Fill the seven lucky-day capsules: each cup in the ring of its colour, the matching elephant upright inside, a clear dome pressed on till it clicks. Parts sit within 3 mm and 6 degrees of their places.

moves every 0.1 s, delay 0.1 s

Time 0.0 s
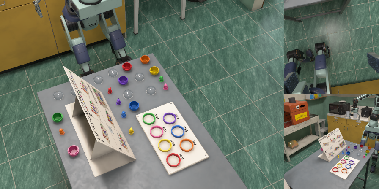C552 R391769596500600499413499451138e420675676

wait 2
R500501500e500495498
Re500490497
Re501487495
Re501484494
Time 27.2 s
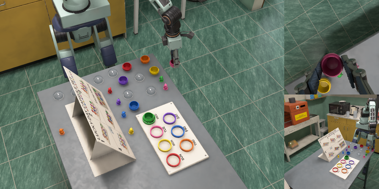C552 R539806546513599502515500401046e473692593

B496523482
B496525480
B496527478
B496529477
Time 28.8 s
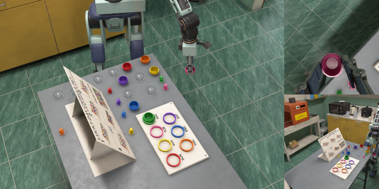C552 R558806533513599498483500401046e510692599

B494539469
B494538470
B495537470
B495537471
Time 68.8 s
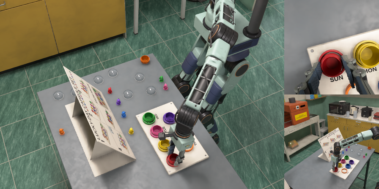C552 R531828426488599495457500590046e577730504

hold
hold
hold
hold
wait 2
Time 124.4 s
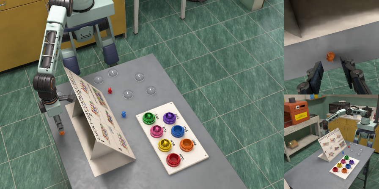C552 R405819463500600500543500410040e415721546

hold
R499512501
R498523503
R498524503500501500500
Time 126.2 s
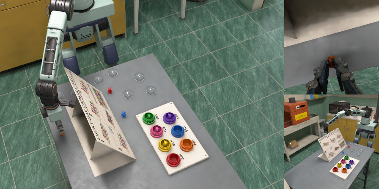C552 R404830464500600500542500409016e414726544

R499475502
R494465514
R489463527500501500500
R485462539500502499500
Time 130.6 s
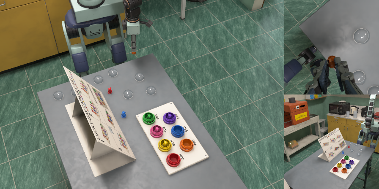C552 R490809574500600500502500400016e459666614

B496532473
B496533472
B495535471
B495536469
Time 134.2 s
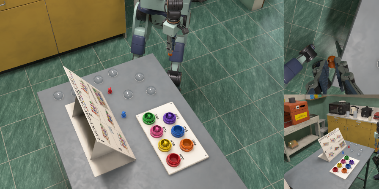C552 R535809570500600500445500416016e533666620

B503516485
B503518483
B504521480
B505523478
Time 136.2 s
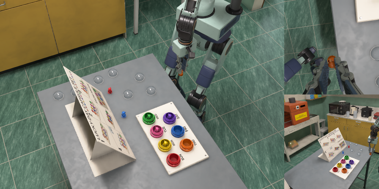C552 R546809532500600500413500450016e566666579

B508539463
B508538464
B508537464
B508536465
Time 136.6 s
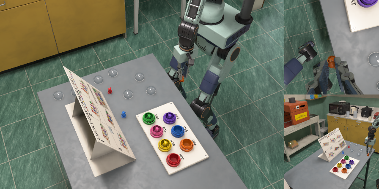C552 R546809523500600500409500459016e571666566

B507535466
B507534468
B507532469
B507531470
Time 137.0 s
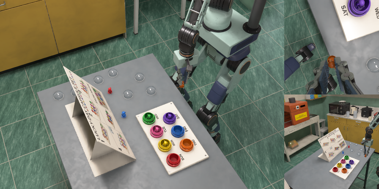C552 R545809515500600500405500469016e574666555

B506529472
B505527474
B505526475
B505524477
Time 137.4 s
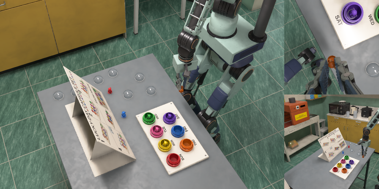C552 R543809507500600500403500478016e576666545

B504522479
B504519482
B503517484
B503514486
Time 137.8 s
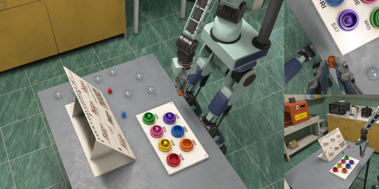C552 R542809503500600500401500483016e577666539

B502512488
B502510491
B501507493
B501504496
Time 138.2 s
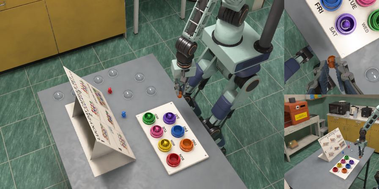C552 R541809501500600500401500486016e577666535

B501502498
B507504500
B518508500
B532514500
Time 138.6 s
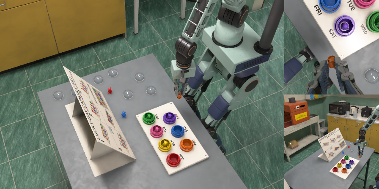C552 R539808498499600499401499486016e575666532

B543520500
B550523501
B552524501
B550522500
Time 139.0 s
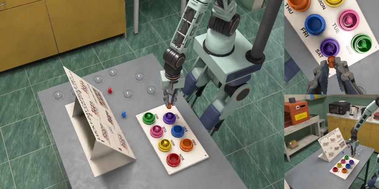C552 R522809478500600500401500485016e560666515

B543520500
B532515500
B519509500
hold
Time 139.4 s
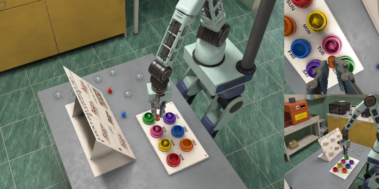C552 R513809467500600500401500485016e549666502

hold
hold
hold
hold
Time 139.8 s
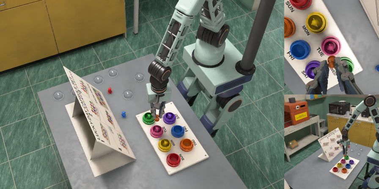C552 R513809468500600500401500485016e550666502

hold
R509501493
R520502485500501500500
R530503478500503500500
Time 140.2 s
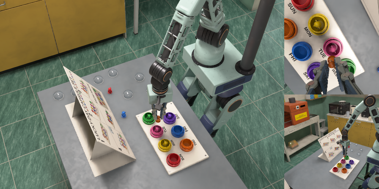C552 R519809463500600500401500487016e551666501

R536503473500504500500
R539504471500504500500
R540504470500504500500
R537506472500504500500
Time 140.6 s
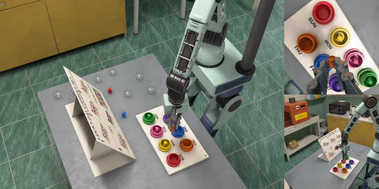C552 R536811451499600500400499493016e558668494

R534508474499504499500
R526510480
R518510487499501499500
R509506494
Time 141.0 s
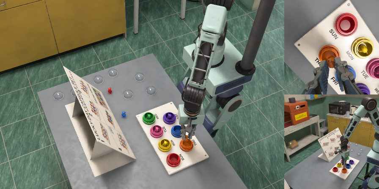C552 R546815443500600500400500496016e562671487

hold
R500500500500500500500
hold
hold
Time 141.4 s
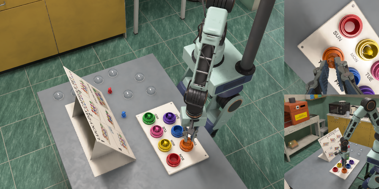C552 R547815442500600500400500496016e562671486

R499505504
R499512507500499500500
R499517505
R499518501
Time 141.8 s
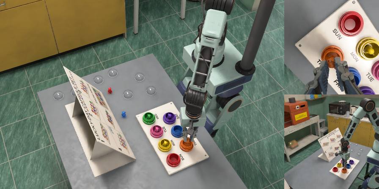C552 R546821444500600500400500496016e561673484

R500515500
R500510500
R500506500
R500504500
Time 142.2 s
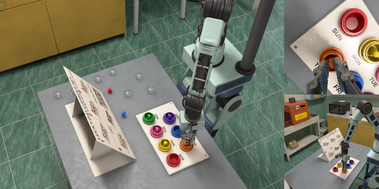C552 R546825444500600500400500495016e560676480

hold
R500500500500500500514
hold
R500500500
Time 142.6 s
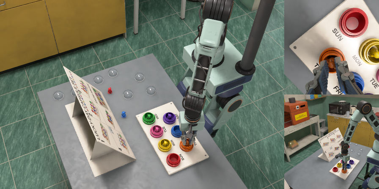C552 R546825444500600500400500495030e559676479

hold
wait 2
R500499500
R501499500500500500491
hold
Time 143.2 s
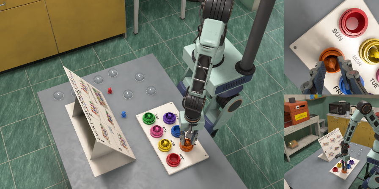C552 R546825444500600500400500495025e560676480

R500501500
hold
hold
R500500500500500500489
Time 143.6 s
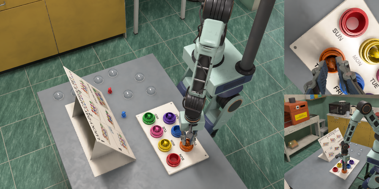C552 R546826444500600500400500495019e560676479

hold
hold
R500500500500500500493
hold
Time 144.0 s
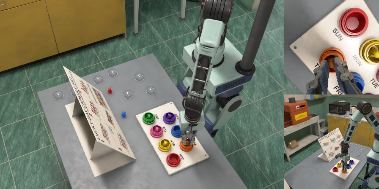C552 R546826444500600500400500496014e560676479

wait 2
R500499500
R500498500500499500500
R500499500500493500500
R500500501500487500500
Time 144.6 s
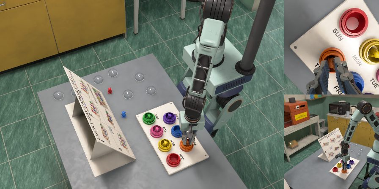C552 R546825444500600500400500493014e559676480

R500500501500485500500
R500500500500486500500
R500501500500491500500
hold
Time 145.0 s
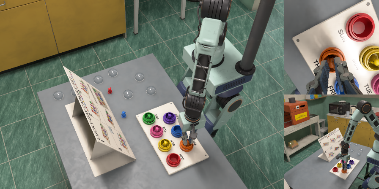C552 R546825444500600500404499472014e558676480

R500501500
R500501500500500500510
R500500500500500500507
hold
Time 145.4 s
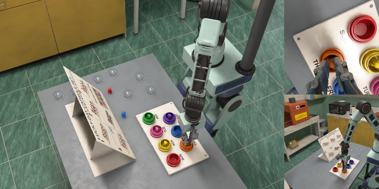C552 R546826444500600500404500471018e557676480

hold
hold
R500499500
R500498500500500500509
hold
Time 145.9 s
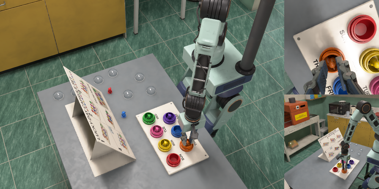C552 R546825444500600500404499472024e558676481

hold
hold
hold
hold
R499488500500501500500
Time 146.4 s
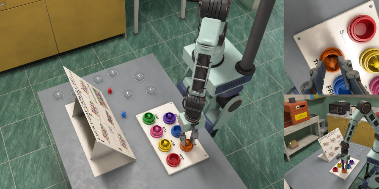C552 R546825444500600500404500472030e558676481

R496476502500503500500
R484476510500507500500
R470483518500513500510
R460494524500518500500e489495513
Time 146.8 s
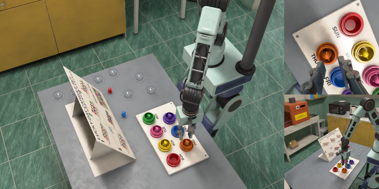C552 R537815450500600499401499486033e557670490

R456503526500522500500e484501506
R455507527501525500500e480504503
R454506527501527500500e480504503
R454502526500528500500
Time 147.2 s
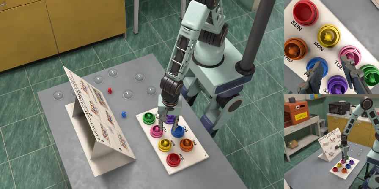C552 R517818462500600500403500525040e549671492

R454500526500528501500
R454499526500528501500
R454499526500528500500
R453500526500526500500
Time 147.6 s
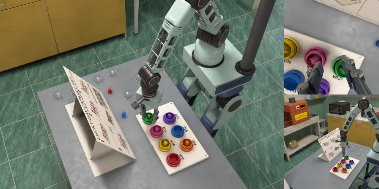C552 R499817473500600499419501559040e540673496

R454501525501524501500
R456502524501520501500
R462504521500516500500
R469504517500511501500
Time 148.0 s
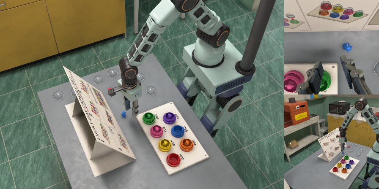C552 R478818485501600500443501583040e530677497

R478503513500507501500
R489502507
hold
hold
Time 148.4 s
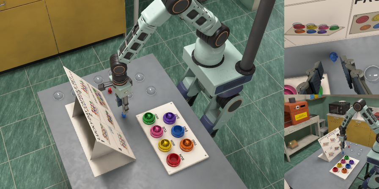C552 R474819487500600499447501585040e526679498

hold
hold
hold
R499512503
R499523505
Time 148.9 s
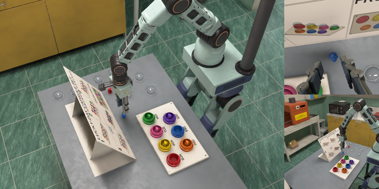C552 R474821488500600500447500585040e525680498

R499522503
R500515501
R501509500
R500506500
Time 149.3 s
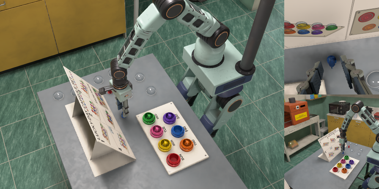C552 R474829489500600500447500585040e520684497

R500503500
R500502500
hold
R500500500500500500469
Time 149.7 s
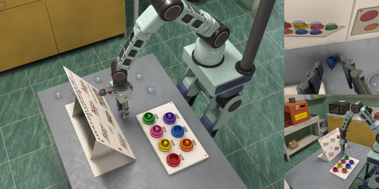C552 R474830489500600500447500585040e519685497

hold
hold
hold
hold
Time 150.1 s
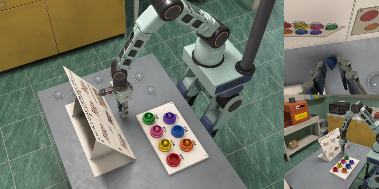C552 R474830489500600500447500585015e520685497

hold
hold
R500500500500500500494
hold
hold
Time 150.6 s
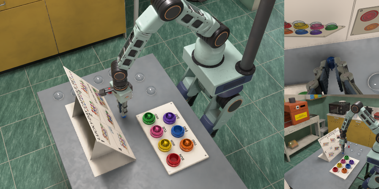C552 R474830489500600500447500585014e520685497

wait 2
R501488500500501500500
R502474499500503500500e519485500
R512464495500512500500
R523463491501521500500
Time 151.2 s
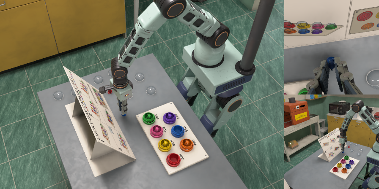C552 R475822488499600499451500587014e528679497

R536472486501529499500
R545483482501535499500
R548493481501539499500
R548499481501540500500
